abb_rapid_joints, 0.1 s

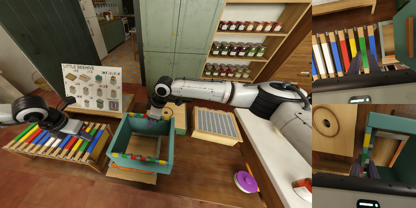R joints 84 15 -94 86 86 -69 -11, 487 32 185, 6 24 -97, -99 15 -3, 18. L joints 107 77 -122 124 -103 66 40, 401 335 189, 20 -3 -98, -15 -99 0, 25. Torso joints 380. Base. Camera 153 0 653, 72 0 -70, 0 -100 0
T_ROB_R: MoveAbsJ [83.9,15.5,-94.4,85.7,85.7,-69.2,-11.1], vmax, fine, tool0;
T_ROB_R: g_MoveTo 17.9;
T_ROB_L: MoveAbsJ [107.0,77.0,-121.6,124.0,-103.2,66.4,40.3], vmax, fine, tool0;
T_ROB_L: g_MoveTo 25.1;
Set_torso [380.2];
Set_base [0.0,0.0,0.0];

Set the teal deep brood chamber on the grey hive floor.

T_ROB_R: MoveAbsJ [82.8,7.7,-93.7,75.6,87.8,-69.1,-14.0], vmax, fine, tool0;
T_ROB_R: g_MoveTo 0.0;
T_ROB_L: MoveAbsJ [107.0,77.2,-121.5,124.2,-103.3,66.5,40.3], vmax, fine, tool0;
